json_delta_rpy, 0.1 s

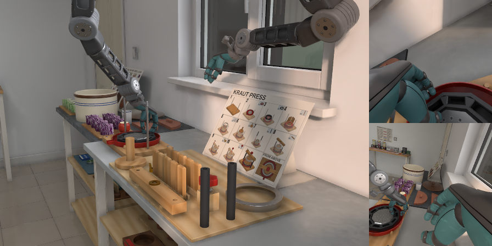R 399 -67 312, -3 45 -89, 87 45 20, 20, tips 15 29 124, 23 64 125, 6 64 126, -10 40 66. L 509 220 62, -6 5 -100, -82 56 8, 32, tips 16 -22 125, 23 -69 125, 6 -69 125, -10 -42 57. Base. Camera -1046 -229 466, 96 17 -22, 18 -98 0

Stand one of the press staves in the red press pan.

{"left": {"grip": 0.37, "ring": {"ring_x": 0.0, "ring_y": 0.5, "ring_z": 1.9}}}
